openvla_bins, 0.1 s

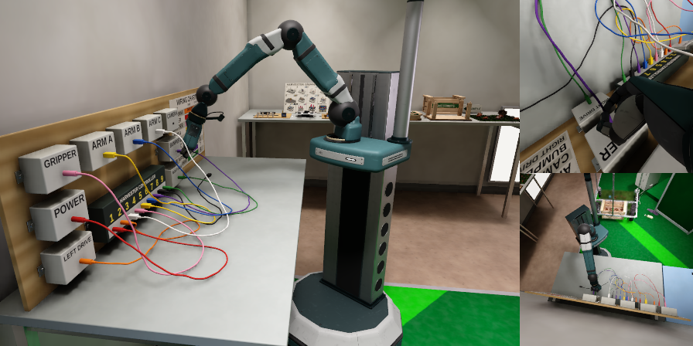R -284 -77 1337, -46 50 73, -12 79 -61, 0, tips 17 36 106, 19 53 108, 6 43 64. Base. Camera 491, -1 -95 -31

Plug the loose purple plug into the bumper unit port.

127 129 128 128 128 128 1 128 128 128 128 128 128 128 128 128 128 128 128
